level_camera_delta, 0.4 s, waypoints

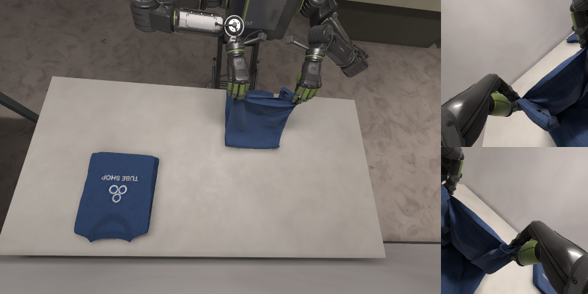R 142 669 425, 7 93 -37, 18 -37 -91, 1, tips 15 35 125, 20 52 126, 4 52 128, -13 47 122, -27 49 110. L 358 667 422, -5 93 -36, 16 37 92, 1, tips 15 -38 126, 21 -54 127, 4 -53 127, -13 -47 122, -27 -49 110. Base. Camera 1740, 9 95 31, 100 -10 0

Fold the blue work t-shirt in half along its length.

R500500482500500500499t502523491i499485495m500489495r500500500l500500500 L500500482500500500499t502475490i499516494m500509496r500499500l500500500 B484499501
